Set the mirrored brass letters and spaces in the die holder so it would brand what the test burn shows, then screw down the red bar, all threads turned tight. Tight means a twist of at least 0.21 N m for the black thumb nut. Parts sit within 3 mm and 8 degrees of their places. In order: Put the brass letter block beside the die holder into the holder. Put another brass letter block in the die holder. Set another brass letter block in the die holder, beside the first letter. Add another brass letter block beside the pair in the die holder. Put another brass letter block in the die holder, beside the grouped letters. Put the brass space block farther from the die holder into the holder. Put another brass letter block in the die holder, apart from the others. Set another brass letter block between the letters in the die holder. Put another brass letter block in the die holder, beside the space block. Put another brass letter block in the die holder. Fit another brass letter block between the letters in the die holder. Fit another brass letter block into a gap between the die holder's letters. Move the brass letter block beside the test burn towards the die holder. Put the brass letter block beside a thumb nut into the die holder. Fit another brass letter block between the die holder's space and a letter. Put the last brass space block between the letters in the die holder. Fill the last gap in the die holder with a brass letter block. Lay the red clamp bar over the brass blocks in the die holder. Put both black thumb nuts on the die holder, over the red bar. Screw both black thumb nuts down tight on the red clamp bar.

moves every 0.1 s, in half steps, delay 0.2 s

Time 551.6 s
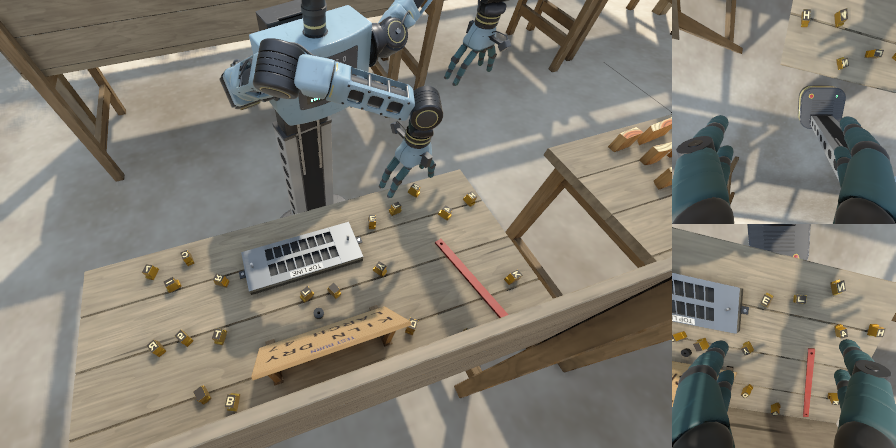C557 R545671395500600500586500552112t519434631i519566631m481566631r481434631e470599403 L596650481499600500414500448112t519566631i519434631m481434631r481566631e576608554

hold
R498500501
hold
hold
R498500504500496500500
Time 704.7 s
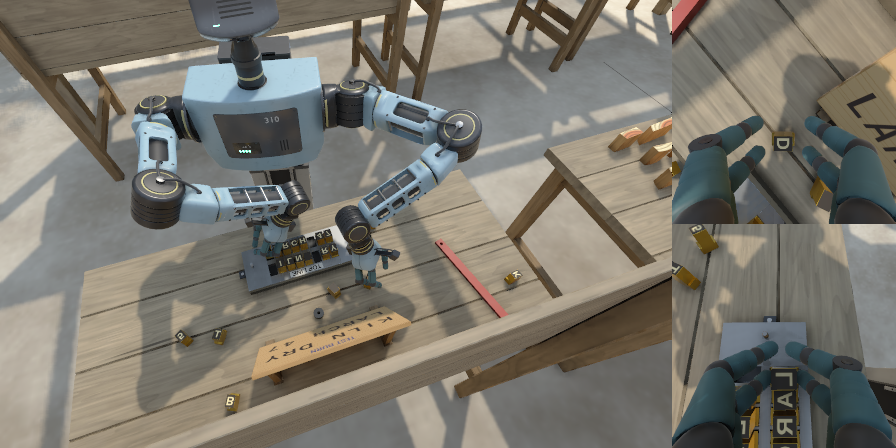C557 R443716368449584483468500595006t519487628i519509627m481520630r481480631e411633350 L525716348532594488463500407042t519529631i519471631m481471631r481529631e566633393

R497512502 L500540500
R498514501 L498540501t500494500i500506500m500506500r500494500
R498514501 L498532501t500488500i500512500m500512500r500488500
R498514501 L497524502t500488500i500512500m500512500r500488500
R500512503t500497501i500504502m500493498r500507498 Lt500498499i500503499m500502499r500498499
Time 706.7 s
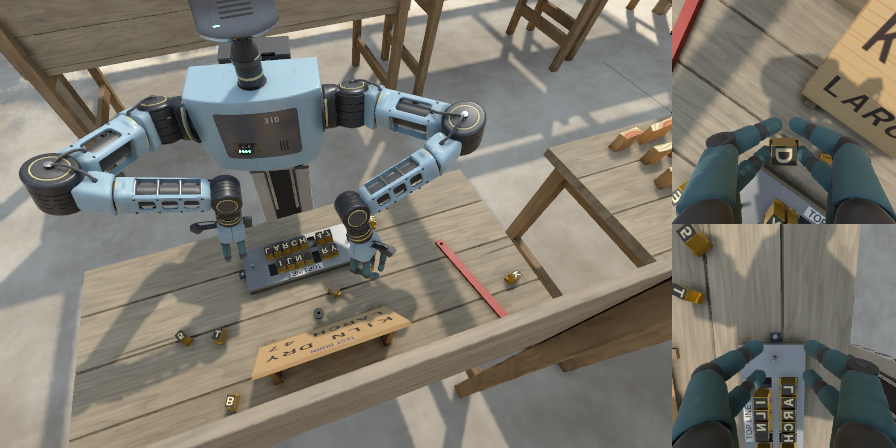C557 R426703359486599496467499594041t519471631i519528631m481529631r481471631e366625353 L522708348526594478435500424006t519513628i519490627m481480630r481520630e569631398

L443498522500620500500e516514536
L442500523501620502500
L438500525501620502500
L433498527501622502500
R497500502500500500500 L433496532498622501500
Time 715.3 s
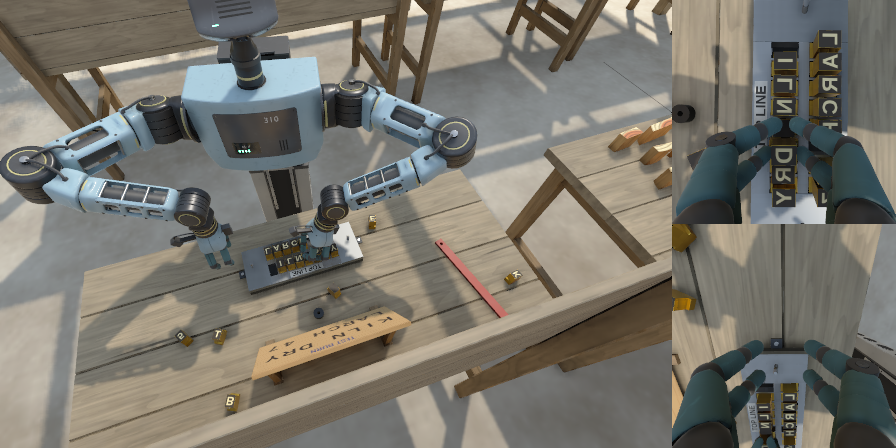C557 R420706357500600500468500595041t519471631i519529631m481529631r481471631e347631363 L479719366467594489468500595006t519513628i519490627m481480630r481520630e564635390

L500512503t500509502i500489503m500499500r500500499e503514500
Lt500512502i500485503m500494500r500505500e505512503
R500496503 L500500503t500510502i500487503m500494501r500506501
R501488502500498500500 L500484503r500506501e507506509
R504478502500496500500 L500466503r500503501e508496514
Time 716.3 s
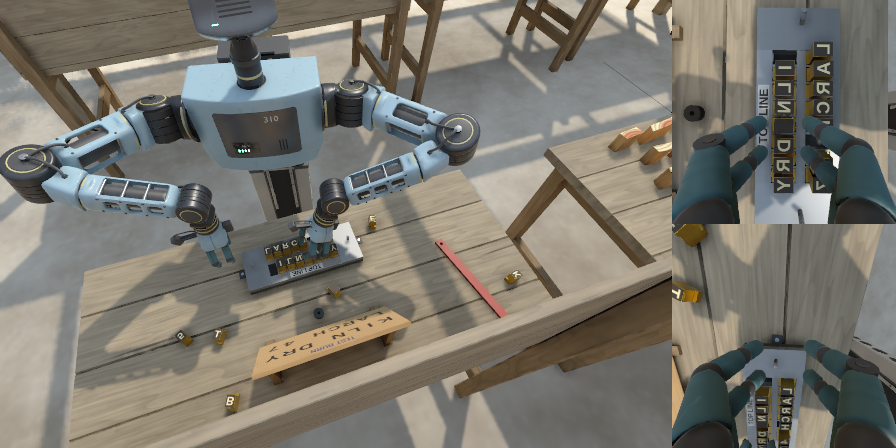C557 R422703357498600499460500592041t519471631i519529631m481529631r481471631e348629362 L479711366467594489468500595035t519526631i519475631m481474631r481526631e566635393

R565500492490416510500e584484455 L556476494i500497500
R577500491487402510500e594482457 L589492491
R584498490486392508500 L620498488
R588498489482386506500 L649500485500496500500
R588498489480382503500 L672500483500490500500
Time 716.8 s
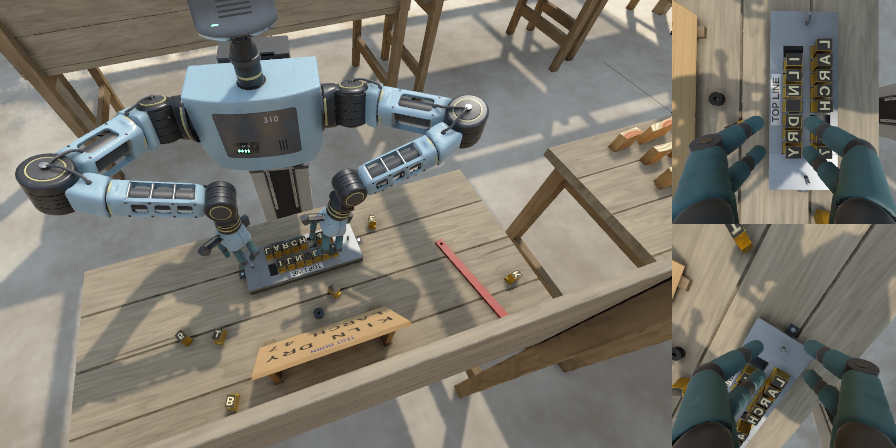C557 R435703354494599491417500555041t519471631i519529631m481529631r481471631e363626353 L491703365467594489468500595041t519529631i519471631m481471631r481529631e572633405

R588500489480380500500 L688500480498476501500
R587500488482380496500e547494491 L698500477498462504500
R586500486481380492500 L702500476497444505500e484538609
R585500485483380488500 L705500477497430505500e481536586
R585500482483380485500 L706500478495420504500e482528562
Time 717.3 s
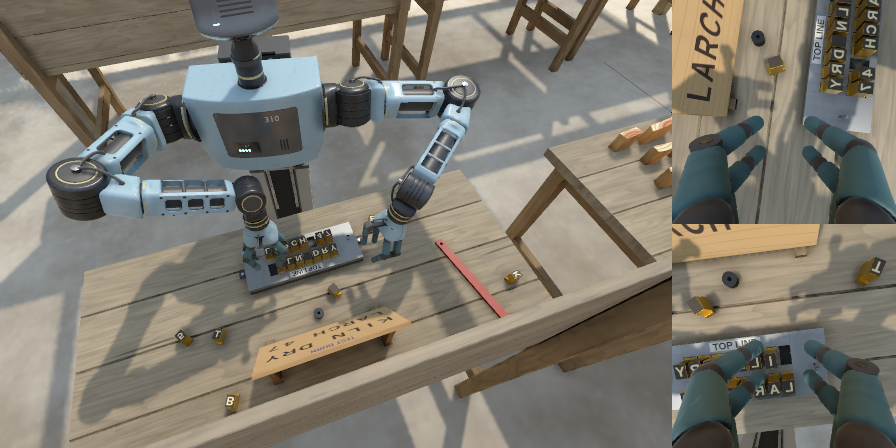C557 R455703352506597477405499470041t519471631i519529631m481529631r481471631e379625349 L529703360466593483454500589041t519529631i519471631m481471631r481529631e576642437

R585500482486382483500 L708498480492414503500e485522542
R585500482490382480500 L708498480491412502500e491512525
R585498482493382478500 L706498481491410502500e498502507
R584498480497382477500 L704498482490410500500e504498489
R584498478500386477500 L700498483489410499500e509492475
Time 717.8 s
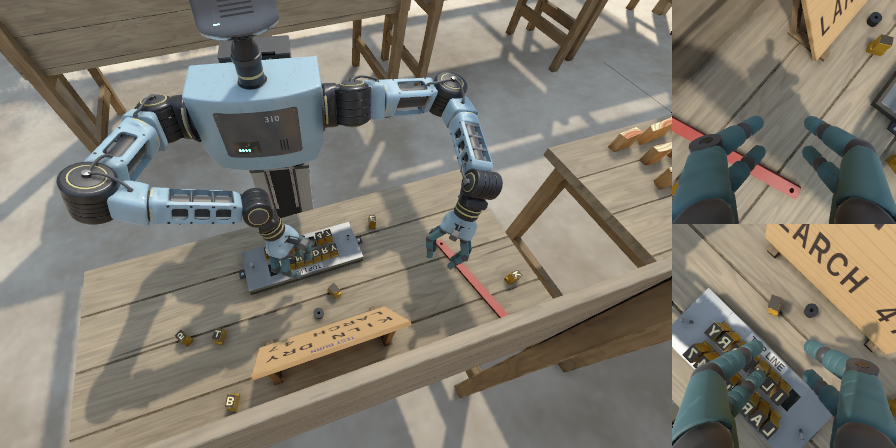C557 R474703348534593487464500407041t519471631i519529631m481529631r481471631e383626348 L574703355478590462412499547041t519529631i519471631m481471631r481529631e573648451

R578498480501394479500 L689498485488412497500e511490466
R572500482505404481500 L673498487489414496500
R560500486505418484500 L642500490491420495500
R548504490506434485500 L612506494491432495500
R532524495504452489500 L578528495493448495500
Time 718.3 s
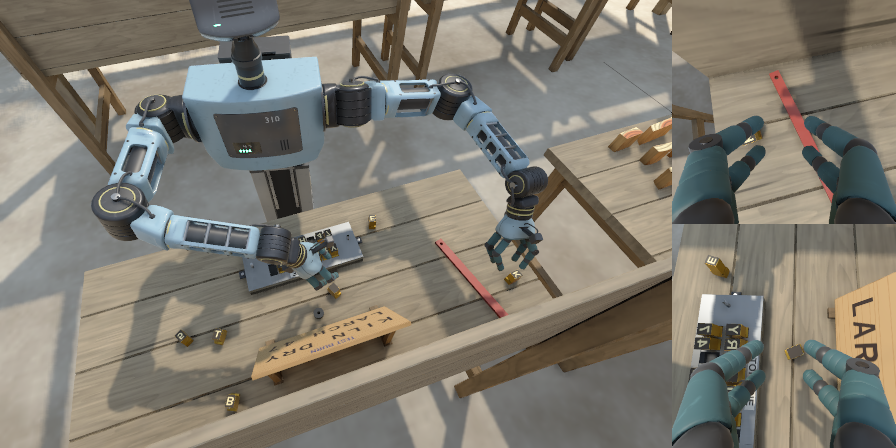C557 R492703345544587522542501409041t519471631i519529631m481529631r481471631e392640346 L615703351506586450401499485041t519529631i519471631m481471631r481529631e574646446

R520546500502468493500 L549548497495464494500
R510562500500482497500 L524556499
R503564500 L509550498498490497500
R498548501 L501532502499496498500
R498526501499500498500
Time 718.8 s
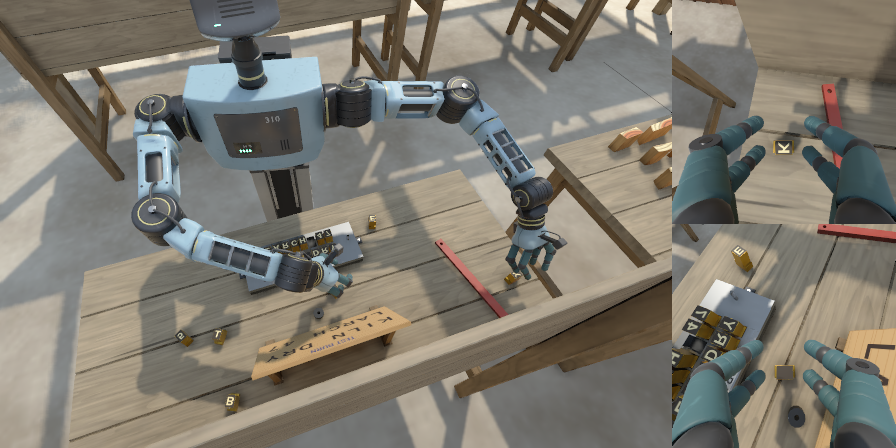C557 R499711344540584537567501426041t519471631i519529631m481529631r481471631e405650349 L630712350524584452410500456041t519529631i519471631m481471631r481529631e576644439

L497502502
hold
hold
hold
hold
R497498502
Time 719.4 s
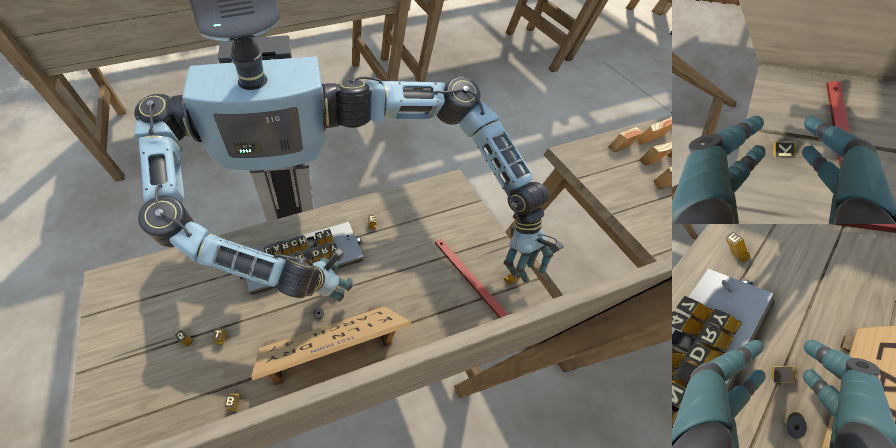C557 R499716344540584537568500426041t519471631i519529631m481529631r481471631e406654350 L630715350525584452411500455042t519529631i519471631m481471631r481529631e576643437

R494498502
hold
hold
hold
hold
hold
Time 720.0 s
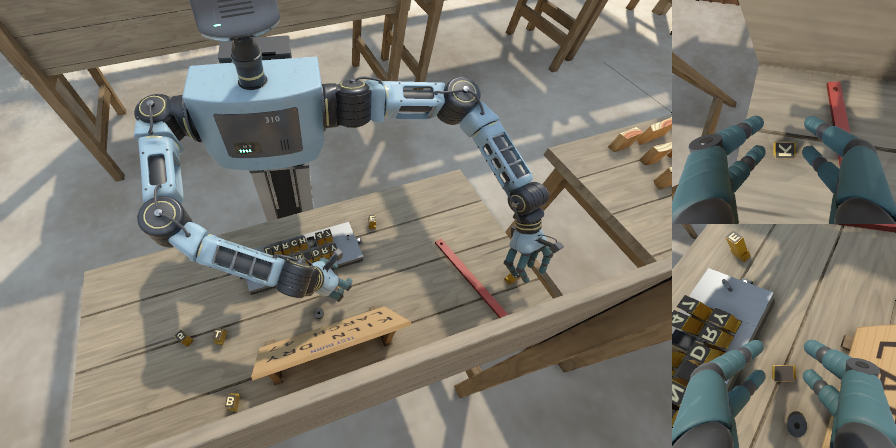C557 R499716343540584537567500426041t519471631i519529631m481529631r481471631e406654350 L630715350525584452411500455042t519529631i519471631m481471631r481529631e576643437

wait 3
R498502501
R500510503
R498522504500498500500
R498532504
R497540502
R497540502t500506500i500494500m500494500r500506500
R497534502t500512500i500488500m500488500r500512500
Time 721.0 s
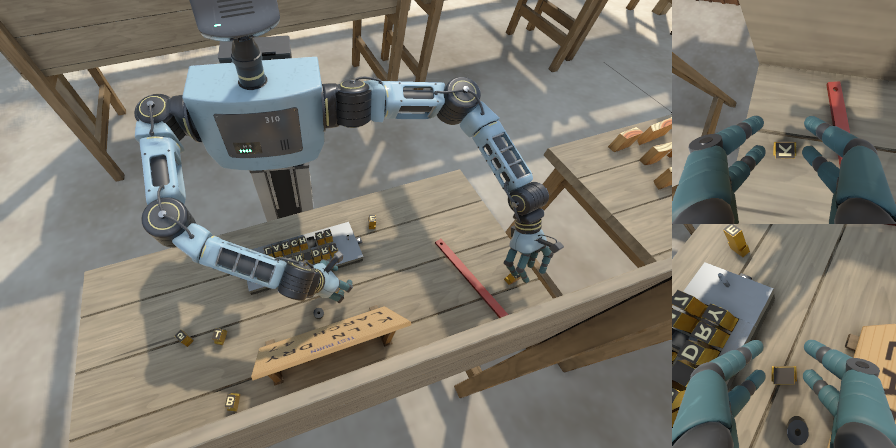C557 R499719344540584537568500427041t519471631i519529631m481529631r481471631e407656350 L630715350525584452411500455042t519529631i519471631m481471631r481529631e576643437

R497524502t500512500i500488500m500488500r500512500
Rt500502499i500498499m500498499r500503499
Rt500503498i500494498m500494498r500507498
Rt500505498i500491497m500489496r500512496
R498496501t500508498i500489497m500487496r500513496
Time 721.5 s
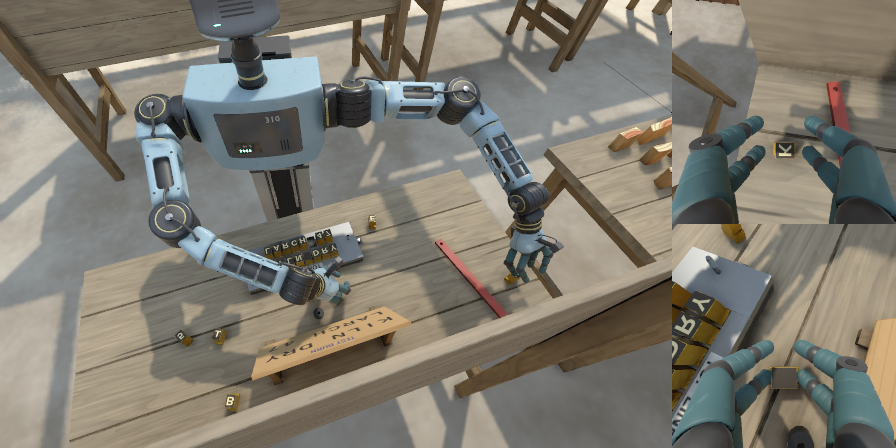C557 R499726344540584537568500427022t519481631i519519631m481521631r481479631e408659352 L630715350525584452411500455042t519529631i519471631m481471631r481529631e576643437

R498484501i500492497
R498464501t500502499
R497438502
R497418505
R489414521500506500500
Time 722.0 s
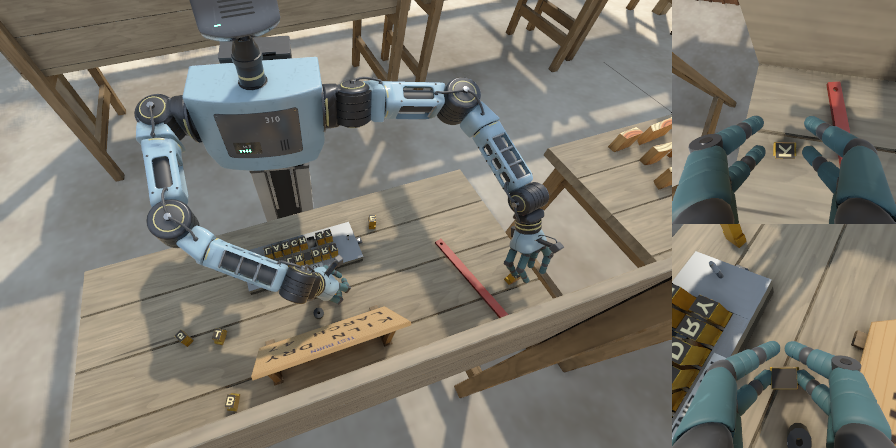C557 R499723344540584537568500427003t519489628i519508627m481520631r481480631e408658351 L630715350525584452411500455042t519529631i519471631m481471631r481529631e576643437

R479424544500514500500m500488496
R462450578500524500500e425454482
R448474606500532500500
R439490626500538500500
R435496635502540499500
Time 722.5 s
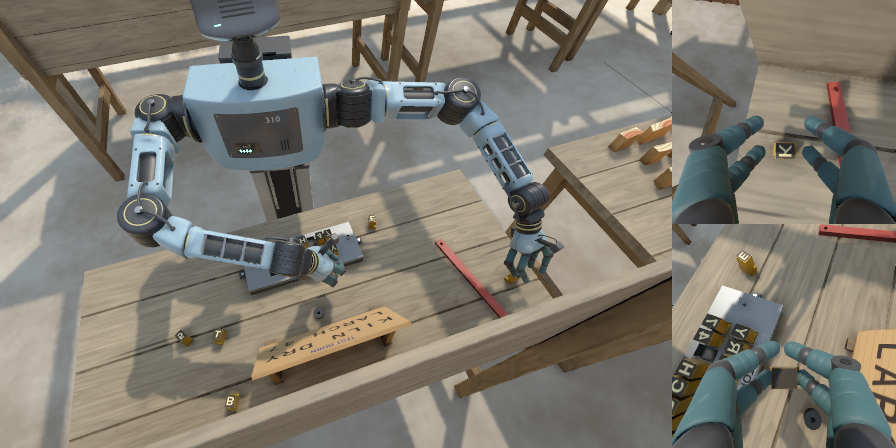C557 R495708352543584532561499420003t519488628i519508627m481520631r481481631e399649347 L630715350525584452411500455042t519529631i519471631m481471631r481529631e576643437

R439498629503540500500
R446500613504534499500
R463512580503524500500
R477528546
R490542520
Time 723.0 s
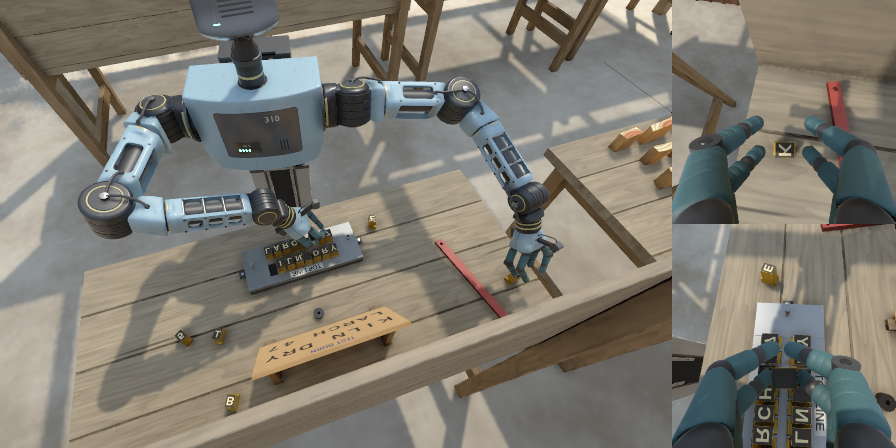C557 R484707375550584520538499407003t519488628i519508627m481520631r481481631e385639346 L630715350525584452411500455042t519529631i519471631m481471631r481529631e576643437

R493548508
R497536502
R497520502
hold
R497500502
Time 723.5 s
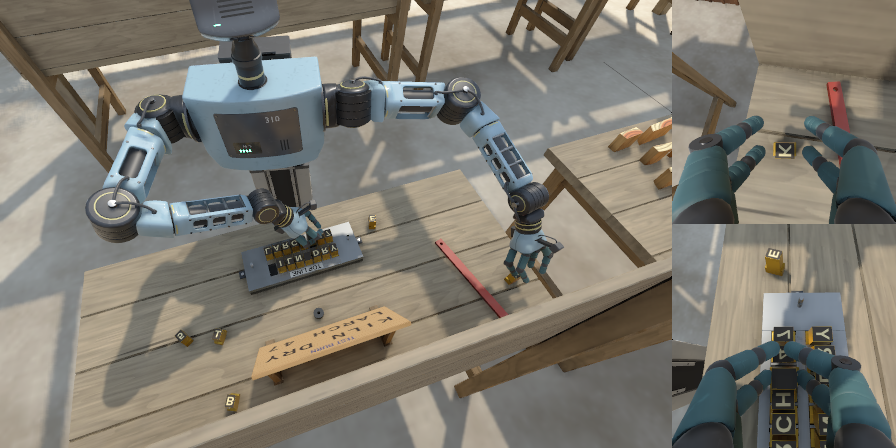C557 R482716381551584518533500405003t519488628i519508627m481520631r481481631e385643347 L630715350525584452411500455042t519529631i519471631m481471631r481529631e576643437

hold
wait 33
R498500504 L496502501
R498502504500500503500 L496510501
R498506504 L494522499
R500508503 L494532499500502500500
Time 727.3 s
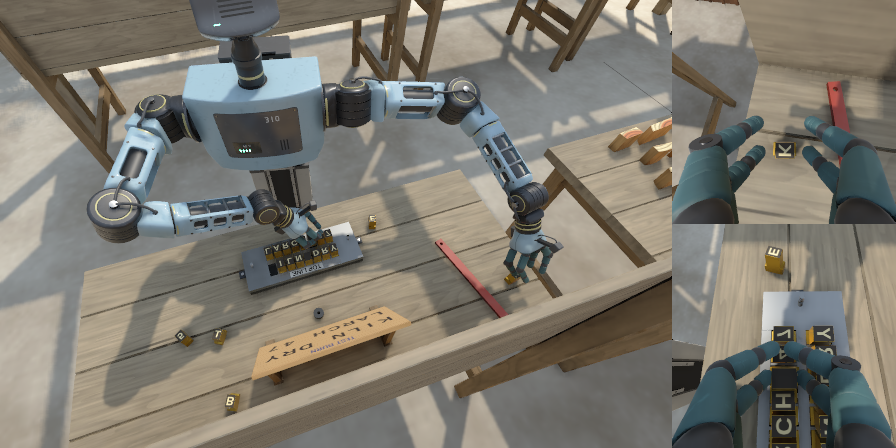C557 R482717381551584518533500405003t519488628i519508627m481520631r481481631e386644347 L630715350525584452411500455042t519529631i519471631m481471631r481529631e576643437

R500512503 L496540501
R498514501 L495540504t500494500i500506500m500506500r500494500
R497514502 L497532502t500488500i500512500m500513500r500488500
R497514502 L497522502t500488500i500512500m500513500r500488500
L497510502t500498499i500504499m500504499r500497499
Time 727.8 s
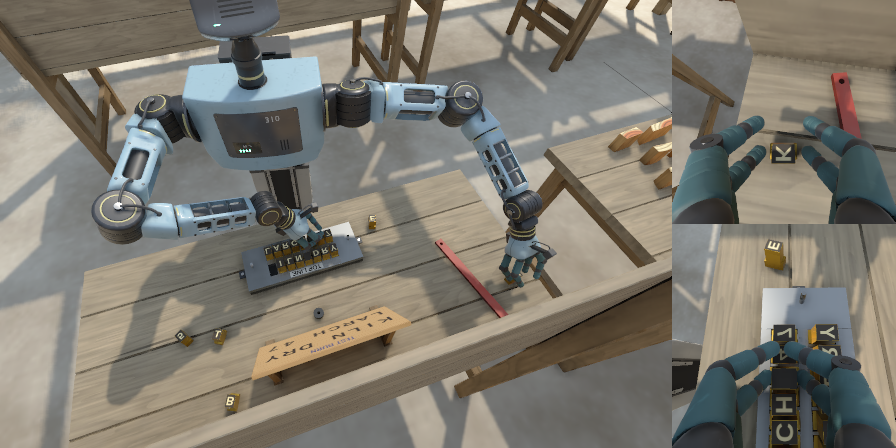C557 R482719381550585518533501406003t519488628i519508627m481520631r481481631e387645347 L629723349524584452410500456036t519526631i519474631m481474631r481526631e576643433

Lt500498498i500505497m500506497r500494497
Lt500496497i500509496m500511495r500489495
Lt500494498i500510497m500513496r500488496
Li500507498m500512496
hold
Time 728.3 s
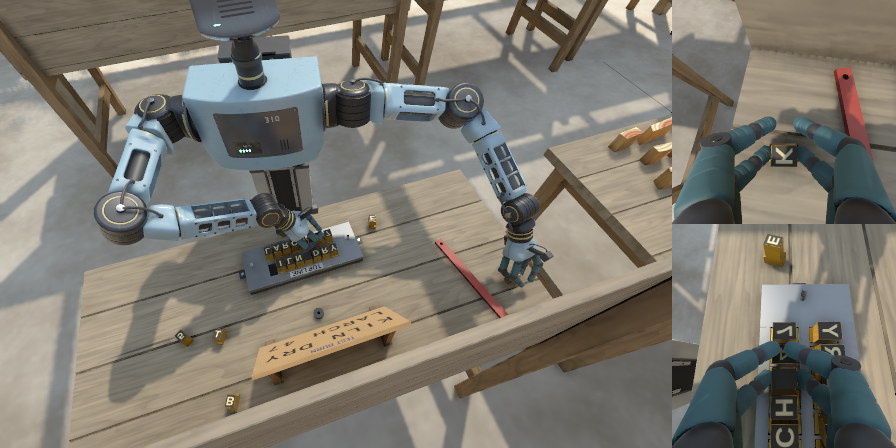C557 R482721381550585518533500405003t519488628i519508627m481520631r481481631e387646347 L629726349524584451410500456013t519516629i519486629m481480631r481520630e577642431

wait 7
R497500502
R497502502t500499501i500502501m500490497r500510497
R497506502t500493502i500509503m500497499r500503499
Rt500488502i500516504m500504500r500496500
R498500501t500488502i500516503m500506500r500494500 L495492504
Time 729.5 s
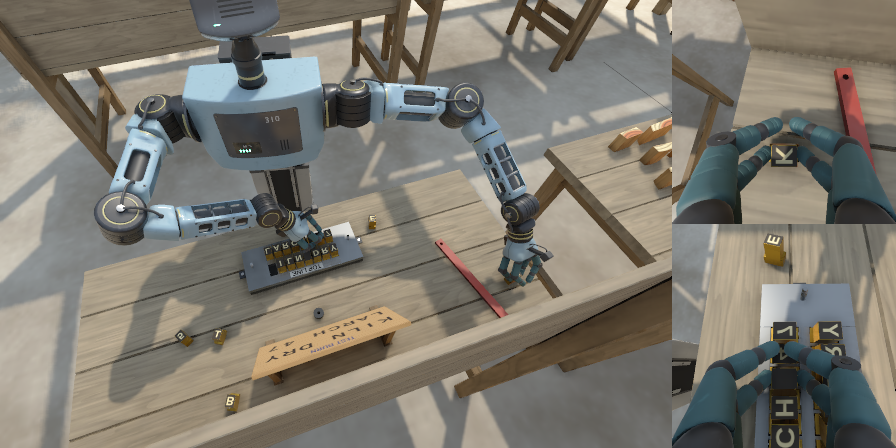C557 R482721381550585518533500406004t519488628i519508627m481520631r481480631e387646347 L629726349524584451410500456006t519513628i519491627m481481631r481520630e577643431

R497484500t500492501i500511502m500506500r500493500 L495480504
R498466501m500504500r500496500 L496462501
R497438502 L496436501
R497414502 L496416501
R494402499m500500501 L494410502
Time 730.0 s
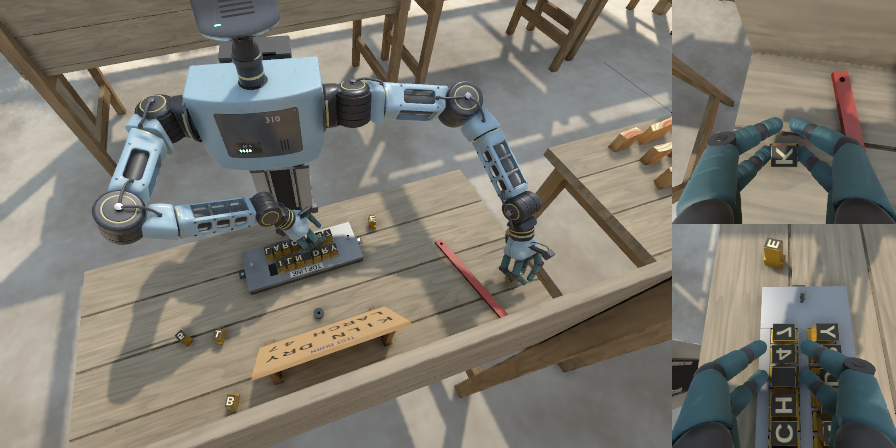C557 R482718381550585518533500405034t519474631i519525631m481526631r481474631e387645347 L629722349524584451410500456006t519513628i519491627m481481631r481520630e576643433

R492406493t500497500i500504500m500502500r500497500 L488420504500498500500
R482432481500500503500 L474446503500494500500
R469462466498500507500t500497500i500503500m500502500 L457472503500490500500
R444484447496500511500 L431490503500484500500
R420496436495500514500 L405496505500478500500
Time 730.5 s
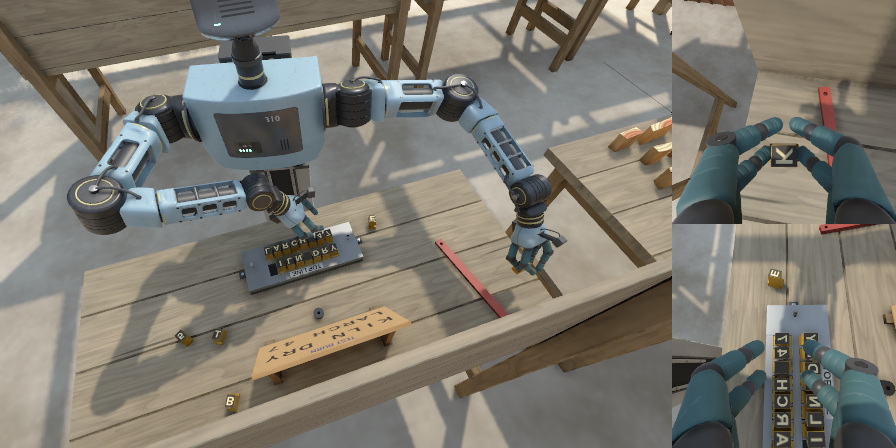C557 R480700379549585517533500405040t519472631i519528631m481528631r481472631e383635347 L627707350525584452411500454006t519513628i519491627m481481631r481520630e576643441

R393500428494500518500e413482525 L377496508500472500500
R375502425493500521500e405482534 L352496509498466501500
R363502422492500522500e402484544 L331496508498462501500
R357504421493500523500e403488551 L315498507498458501500
R351504429491500525500 L305500507500456500500
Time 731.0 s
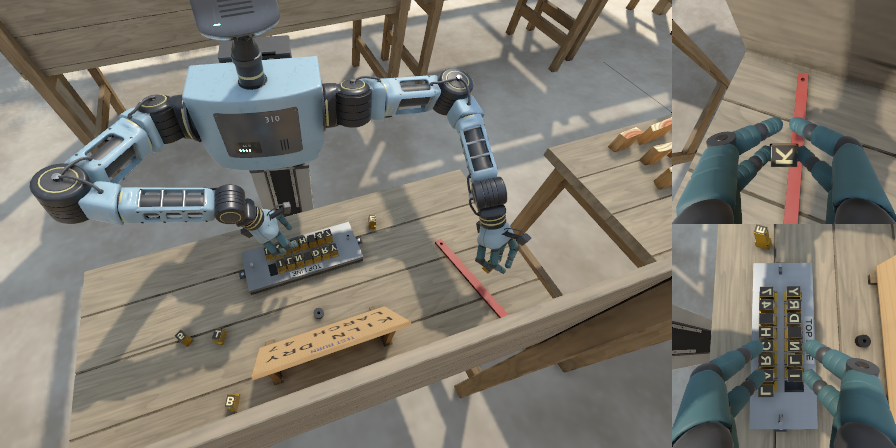C557 R460700364539591514533500405042t519471631i519529631m481529631r481471631e366631351 L604707351534584458422500438006t519513628i519491627m481481631r481520630e574644448

R344506439493500526500 L301500508501454502500
R332506457493500526500 L299500510501452502500
R324506473493500526500 L299498512501452502500
R315506487491500525500 L299498512501452502500
R312506497491500525500 L297500514501454502500
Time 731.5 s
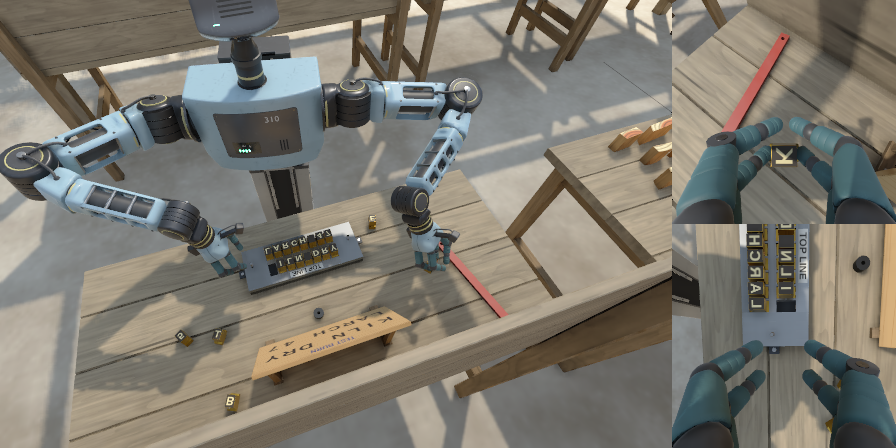C557 R427701350524597508532500405042t519471631i519529631m481529631r481471631e344630365 L562707352547583471447500415006t519513628i519491627m481481631r481520630e576642434

R315506500491500525500 L297500514503454500500
R324506505494500525500 L295500513503454500500
R345506509494500522500 L295500513504454502500
R367508515495500519500e481524570 L296500515502454503500e304432336
R401512516497500515500e488530578 L299500515502454503500e284396369
